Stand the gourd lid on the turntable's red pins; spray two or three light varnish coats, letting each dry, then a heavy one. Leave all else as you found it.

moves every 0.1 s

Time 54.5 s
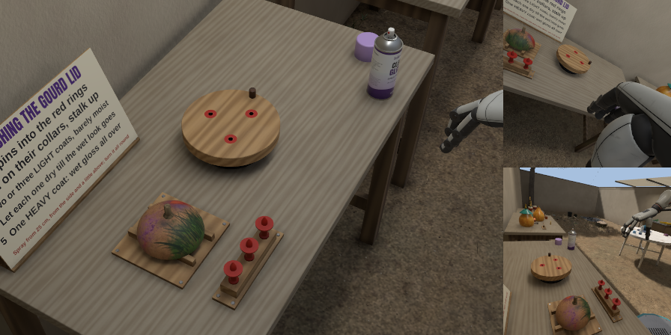C548 R600716446500600501436500577136t521485675i530648677m506649678r482650673l460647646e606630324

hold
B501498501
B504492504
B508483508
B512475512
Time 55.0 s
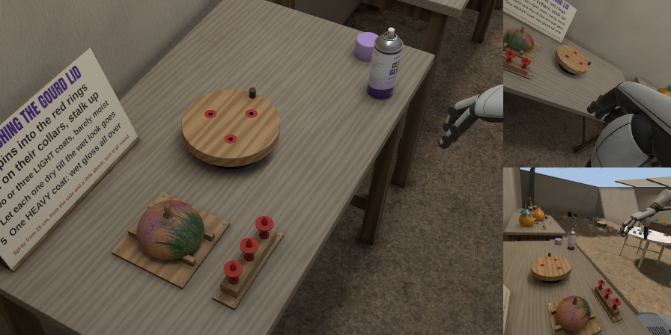C548 R600716450500600501435499576136t521484675i530648677m506649678r482650673l460647646e607630328

B516467516
B519461520
B522455523
B525450525
B527445527
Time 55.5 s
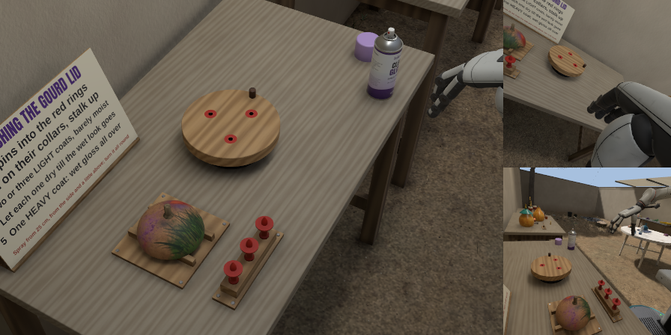C548 R599716473500600501428499570136t521484675i530648677m506649678r482650673l460647646e616630350

R500500501 B529442529
B530440530
B531439531
R500500500 B531437532
B531438531
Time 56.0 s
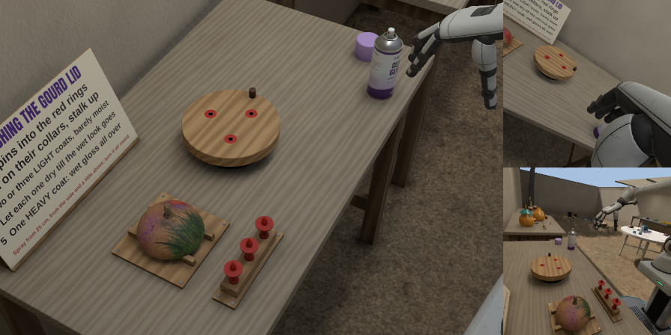C548 R595716504500600501421500561136t521484675i530648677m506649678r482650673l460647646e626630384

B530441530
B528444528
B525449526
B523453524
B520459521
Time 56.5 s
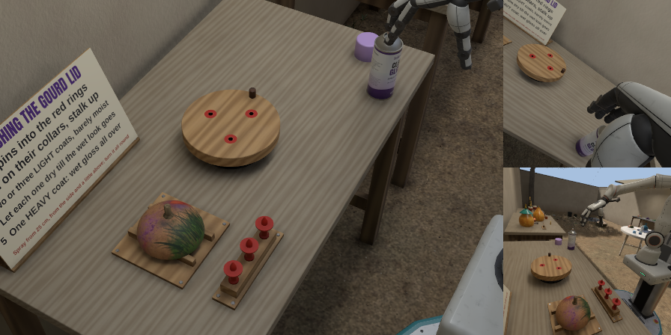C548 R589716531500600501415500553136t521484675i530648677m506649678r482650673l460647646e631630415

B517465517
B513472514
B509481510
B506489506
hold
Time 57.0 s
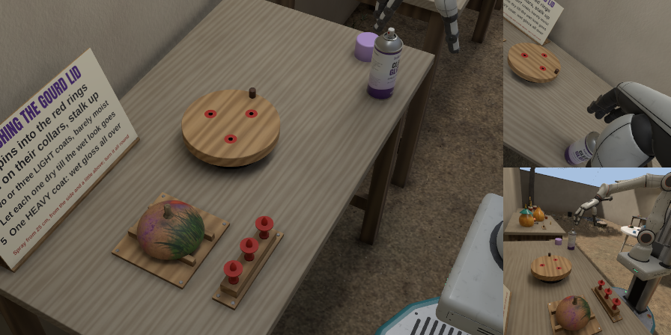C548 R585716541500600501413500549136t521484675i530648677m506649678r482650673l460647646e633630429

hold
hold
hold
hold
R500501500
R500505500e500506500
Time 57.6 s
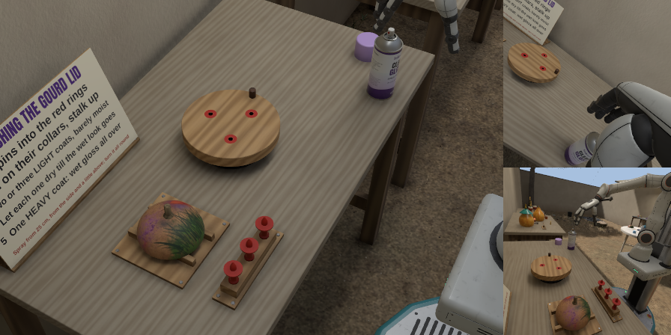C548 R585716541500600501413500549136t521484675i530648677m506649678r482650673l460647646e633630429

R500513499e500514500
R500520499e500520500
R500524500e500521501
R500525500e500521501
R500523499e500521501
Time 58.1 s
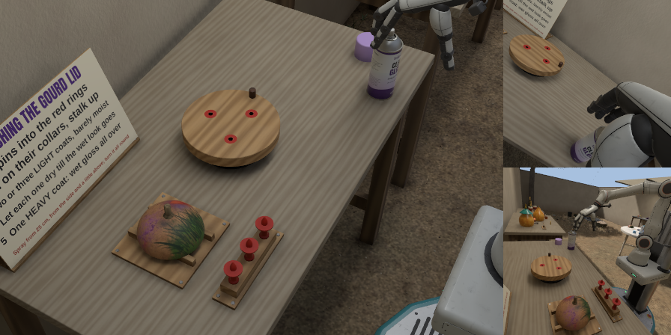C548 R585729541500600501413500549136t521484675i530648677m506649678r482650673l460647646e633640430

R500521499e500521500
R500519500e500521500
R500519500e500521500
R500517500e500521499
R500511500e500518498
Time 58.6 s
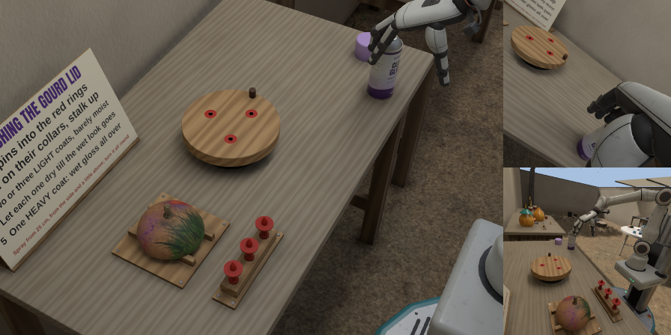C548 R585739541500600501413500549136t521484675i530648677m506649678r482650673l460647646e633651430

hold
hold
hold
hold
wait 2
Ri501500500r500493501l500499500
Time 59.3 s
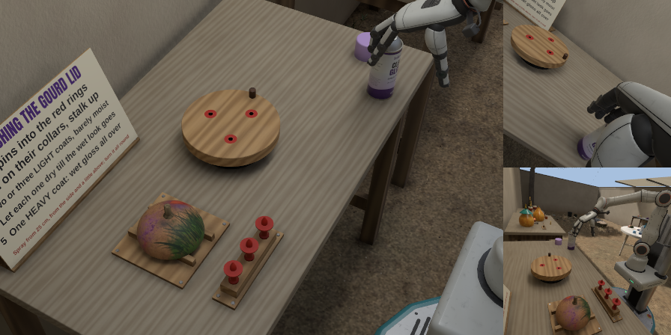C548 R585739541500600501413500549136t521484675i530648677m506649678r482650673l460647646e633653429

Ri502500500m501500500r500461498l502479508
Ri503500500m503500500r502417467l507436502
Rr503420431l510413467
Rm502500500r502456431l507436435
Rr501490462l503476441
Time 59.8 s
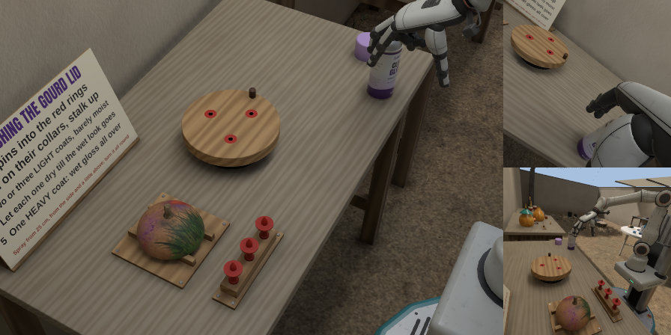C548 R585739541500600501413500550136t521484675i533648677m509649678r485557609l469555615e633653429

Ri501500500r501499491l500500470
Rr501500497l501500495
R497500496t500504501i500493501m500496500r501501494l501501497
R490501487t500510501i500487501m500490500r500501494
R480503477t500511501i500486500m500488500l500501498
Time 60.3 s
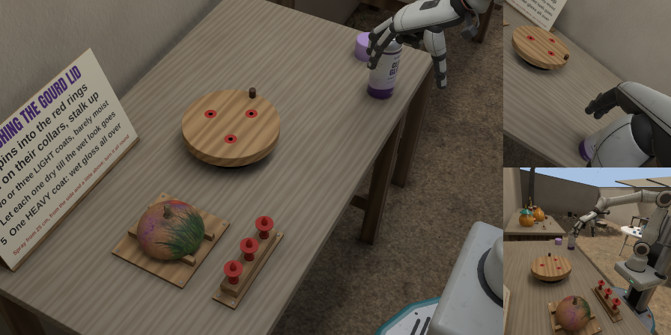C548 R583739539500600501413500550132t521489676i533640678m509645678r486557595l470556585e633653428

R471504468501500501500t500513500i500489500m500488500
R465505461t500512500i500489500m500488500
R464505459t500512500i500487500m500488500
R462505458500500502500t500513500i500488500m500488500
R463505459t500512500i500488500m500488500
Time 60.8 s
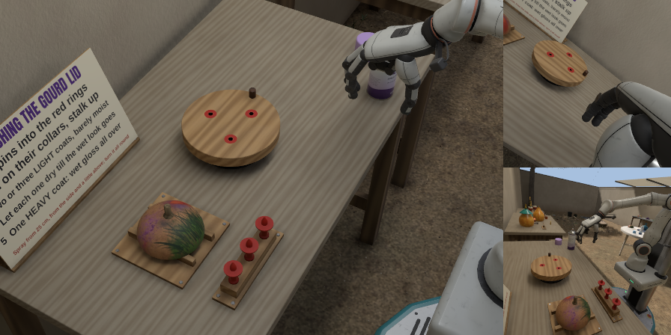C548 R565742519499600502413498550092t522509677i533620678m509625678r486557594l470556585e641656416

R463506459t500511500i500488500m500488500
R462506458500500502500t500510500i500488500m500488500
R463505459t500510500i500488500m500488500
R463505459500499502500t500509500i500495500m500488500
R463505459t500509500i500495500m500495500
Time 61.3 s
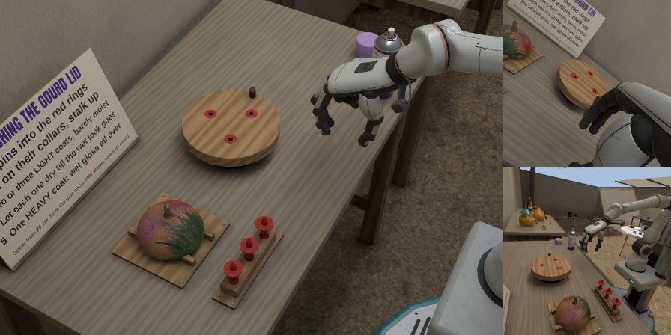C548 R544746496498600503413496550057t522526677i533602678m509605678r486557594l470556585e652657417

R463506458500500502500t500503500i500498500m500495500
R462506458t500505499i500494499m500496499r500500499l500500499
R463506459500500502500t500499500i500499500m500499500r500500499l501500500
R463506459500500502500t500502500i500499500m500499500
R462505459500500503500t501512498i500496499m500494498r500500497l500500498
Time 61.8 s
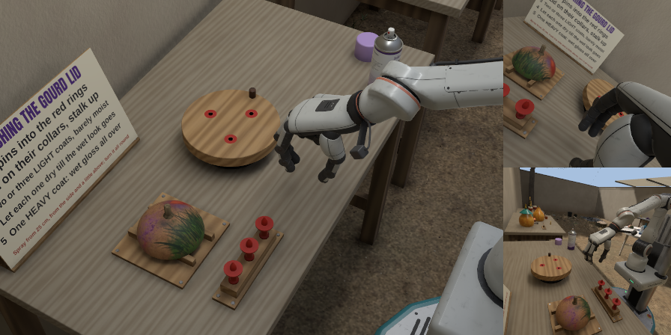C548 R524749474496600504414494550048t521530676i533599678m509601678r486557594l470556584e650655428

R463505460t500502500i500501500m501500500r500500501l500500501
R464506461r500500501l500500501
R468505465500500502500i500504501
R475504473
R484502483m499500500
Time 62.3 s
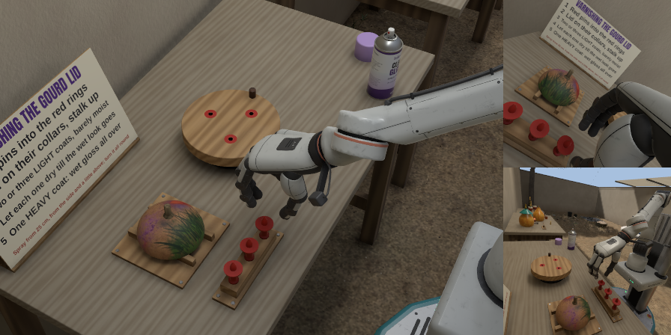C548 R505751454493600505414492550046t521533676i533600678m510600678r486557594l470556585e637653434

R493501494
hold
R501499501
hold
hold
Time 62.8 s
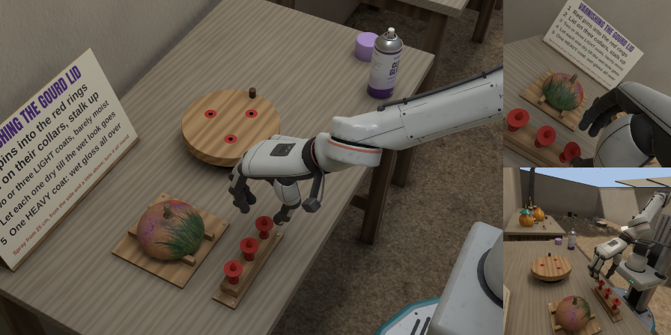C548 R503752452493600504414492550046t521533676i533600678m509600678r486557594l470556585e635653434

hold
R501499501
R501499502
hold
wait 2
R502509499
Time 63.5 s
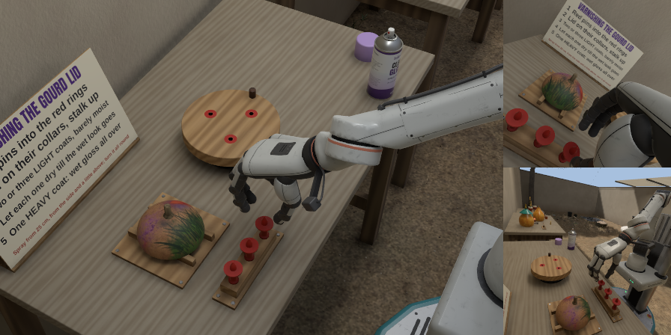C548 R503752452493600504414492550046t521533676i533600678m509600678r486557594l470556585e635653434

R503519498
R503524498
R502523499
R501521500
R501517500t500502500i500497500m500498500
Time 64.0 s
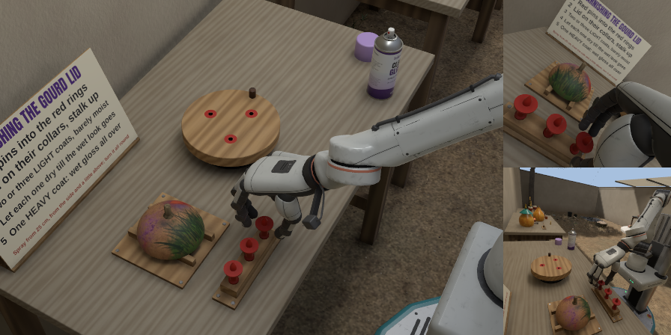C548 R504763452493600504414492550046t521532676i533600678m509600678r486557594l470556585e630653434

R501509500t500504500i500495500m500495500
Rt500504500i500495500
Rt500504500i500495500m500495500
R501499501t500503500i500495500m500495500
Rt500503500i500495500
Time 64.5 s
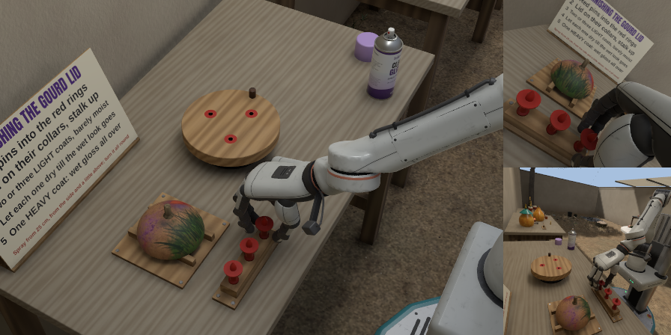C548 R504766451493600504414492550034t522538676i533593678m508593678r486557594l470556585e629653434

Rt500503500i500494500m500495500
Rt500504500i500494500m500495500
Rt500504500i500494500
Rt500504500i500494500m500495500
Rt499504500i500494500m500495500
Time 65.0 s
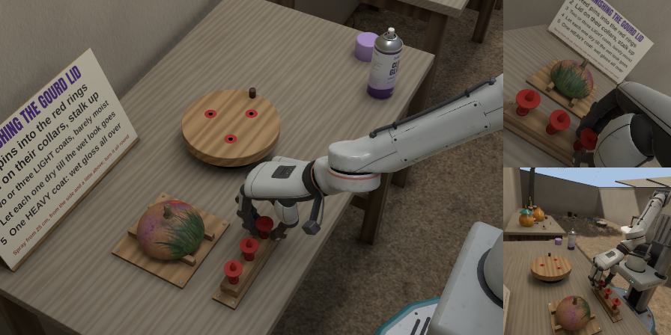C548 R504766452493600504414492550021t522543676i534584678m508586678r486557594l470556585e629653434

Rt499504500i500494500m500495500
Rt500504500i500494500m500495500
Rt500504500i500494499m500495500
Rt500499500i500499499m500495500
Rm500495500
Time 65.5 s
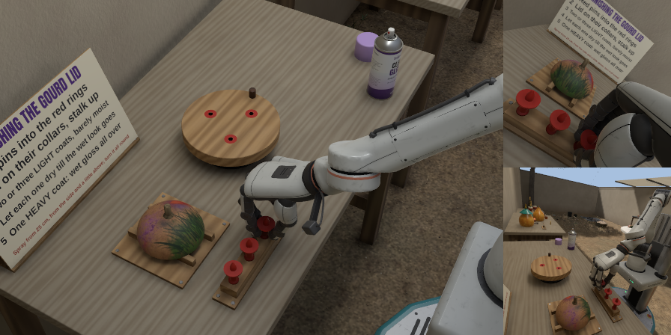C548 R504766452493600504414492550010t521546677i534577678m508578678r486557594l470556585e629653434

Rm500495500
Rt501507499i499496499m500499499r500500499l500500499
Rt501513498i499494499m500499498r500500496l501500496
Rt501514497i499493498m500499498
Ri498491498m500497499r500500496l501501496
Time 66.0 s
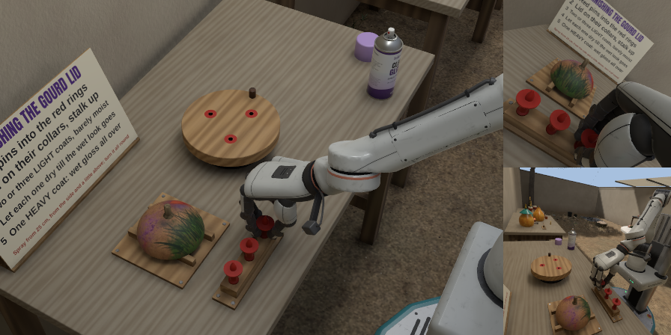C548 R504766452493600504414492550005t521550676i534578678m508574676r486557591l470556582e629653434

Rt502511497i497490497m500497499r500500496l501501496
R500493500r500500496
R500484500t502512497i498489496r500501496l500501497
R500477504r500501496l500501497
R498474510r500501496l500501497
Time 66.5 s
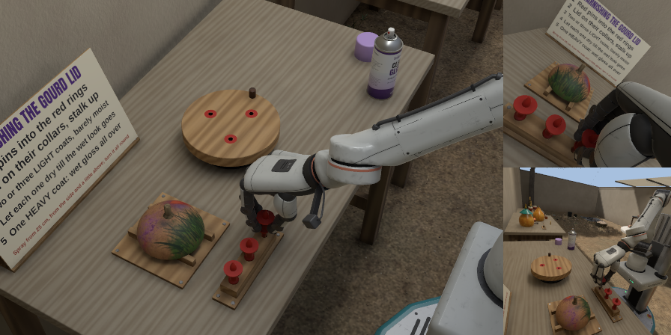C548 R504760452493600504414491550003t520550676i535576678m509573676r486558585l470558576e632653434

R494477522501499500500t503513496r499501496l500501497
R489483536501499499500l500501497
R487488545501500499500r499502498l500501498
R486489548501501499500
R487488547502500499500
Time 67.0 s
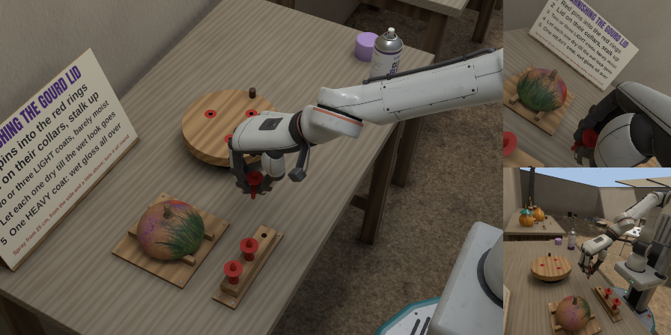C548 R498751471494600505413492549003t521550676i535576678m509573676r486559580l469559573e627653435

R486488548m500498499r500502499
R487488547502500500500
R487488547503501500500
R487489546
R488490544502500499500
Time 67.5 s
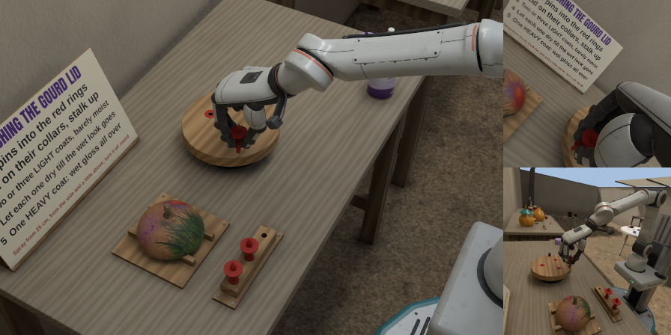C548 R491745497496600508413493549003t521550676i535576678m509573676r486561580l469559572e616655441

R490491537
R493493526502500500500
R497495515t504512497i496490496
R499497506
hold
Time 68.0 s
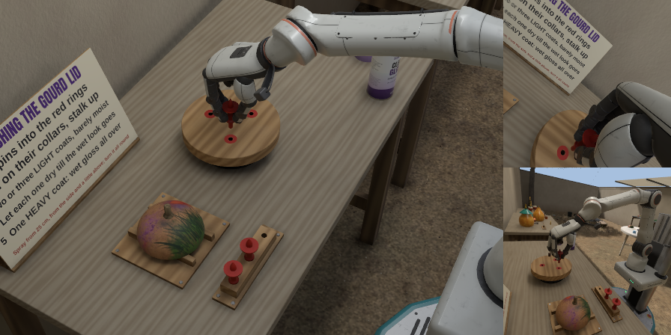C548 R487742510498600510413493549003t521550676i534576678m509573676r486561580l469559572e609657446

hold
hold
hold
hold
R502499499
hold
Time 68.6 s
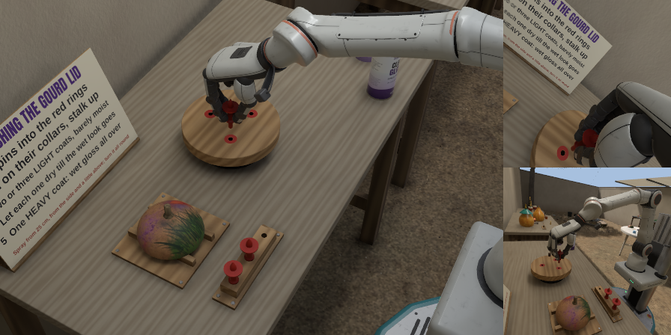C548 R487742509497599510413493549003t521550676i533576678m509573676r486561580l469559572e610657445

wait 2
R501499499
R501501499
R501503498500500499500
R501505498
R501505498499500499500
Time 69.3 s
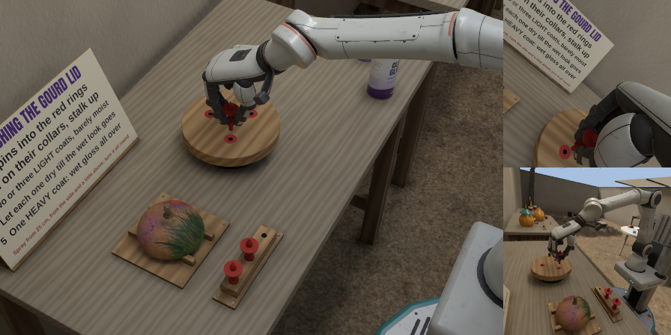C548 R487744509498599510413493549003t521550676i533576678m509573676r486561580l469559572e609657445

R501505498
R501504498
R501504498
R501504498500500499500
R501504498499500499500
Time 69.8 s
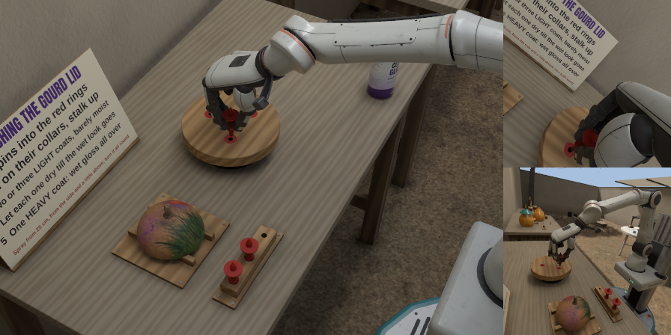C548 R487747508500600509413495549003t521550676i533576678m509573676r486561580l469559572e608657446

R500504499
R501504501
R500504503
R500504503
R500504503
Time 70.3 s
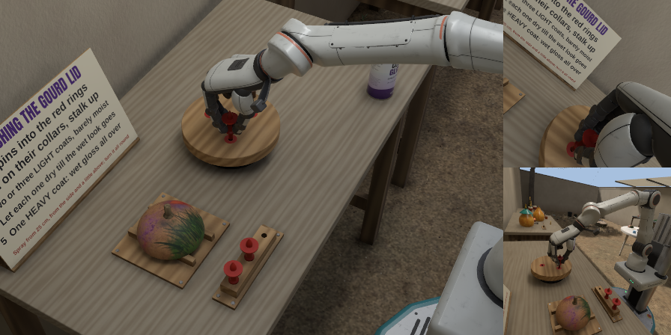C548 R487750508500600508413496549003t521550676i533576678m509573676r486561580l469559572e607658447

R501504502t503512497m500499500
R501504500
R501504499
R501505499t503510497i498491497m500501500
R501505499t503509498
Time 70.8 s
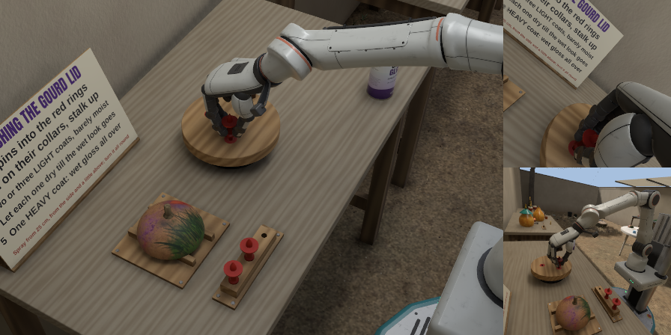C548 R487752509500600508413496549003t521550676i533576678m509573676r486561580l469559572e606658447

R502504499t503508498m500501501
hold
R501500500t502508498
hold
hold
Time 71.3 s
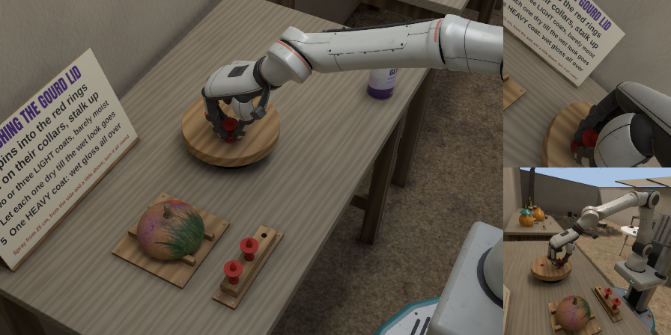C548 R487754509500600508413496549004t521550676i534577678m508573677r486561580l469559572e605658447

hold
Rt501505499i499494498
Rt500501500i500499500
Rt500499500i500501500m500501500
Rt500499500i499502500m500502500
Rt500498500i499502500m500503500
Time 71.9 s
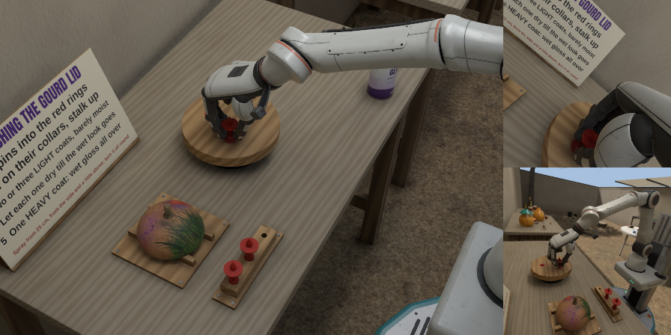C548 R486754509500600508413496549007t521548677i534579679m508574676r486561580l469559572e605658447

Rt500498499i500502499m500504500
Rt500493499i500510499m500513500r500498503l501498503
Rt500489500i500515500m500517501r500496505l500499505
Rt500486500i500517500m500519501r500497509l501496506
Rt500492500i500510500r500500506l501498507
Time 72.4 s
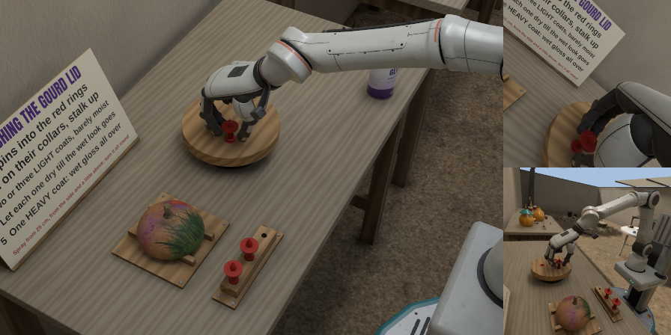C548 R486754508500600508413496549035t521537676i533594678m508593677r486557585l469557577e605658447

Rt501498501r500500504l501499506
Rt501501500r500500503
Rr500500503l501500503
Rt500501500r500500503
Rr500500503
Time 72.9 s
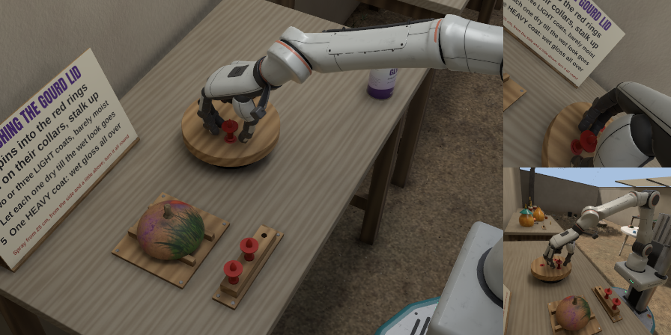C548 R486754508500600508413496549042t521535677i534598678m508598677r486558592l470555584e605658447

hold
hold
R501487500t500498500i500502500m500502500
R502475498
R504470486
R505476471
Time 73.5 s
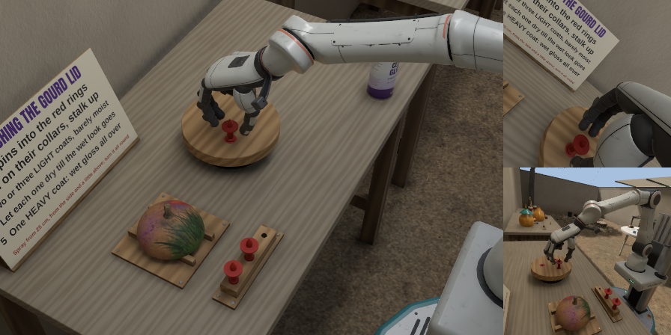C548 R487746506500600508413495549046t521533677i534600678m509600678r486557594l470555585e609657445

R507489457499500501500
R508501451499500502500
R509508448
R509508447499500501500
R509507447498500501500
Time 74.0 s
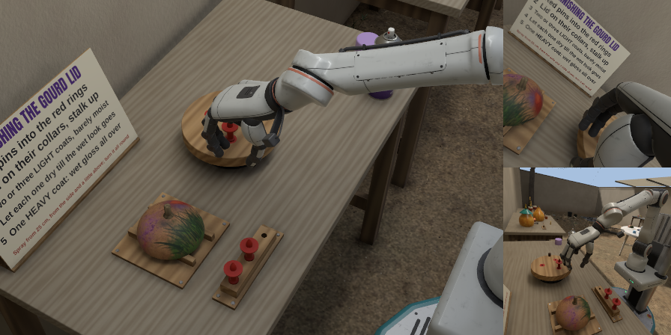C548 R491745480497600508413493549046t521533677i534600678m509600678r486557594l470555585e619654437

R509507447498500501500
R509508447498500501500
R509508448498500501500
R509507449498499501500
R508507452498499501500
